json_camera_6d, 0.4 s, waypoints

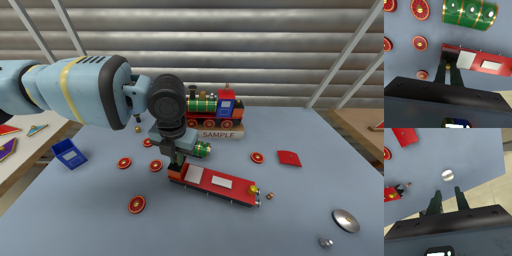R 426 126 258, -1 72 69, 95 21 -21, 32. L -44 94 404, 1 73 68, 95 22 -24, 12. Base. Camera 448, 0 -73 -69
{"right": {"position": [0.426, 0.126, 0.258], "rotation": [0.301, -0.655, 0.693, 0.953, 0.213, -0.214], "gripper": 0.032}, "left": {"position": [-0.044, 0.094, 0.404], "rotation": [0.326, -0.649, 0.688, 0.946, 0.217, -0.242], "gripper": 0.012}, "base": [0.000, 0.000, 0.000]}

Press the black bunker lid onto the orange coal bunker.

{"right": {"position": [0.426, 0.126, 0.258], "rotation": [0.309, -0.652, 0.692, 0.951, 0.217, -0.220], "gripper": 0.032}, "left": {"position": [-0.044, 0.106, 0.415], "rotation": [0.326, -0.647, 0.690, 0.945, 0.217, -0.243], "gripper": 0.000}, "base": [0.000, 0.000, 0.000]}
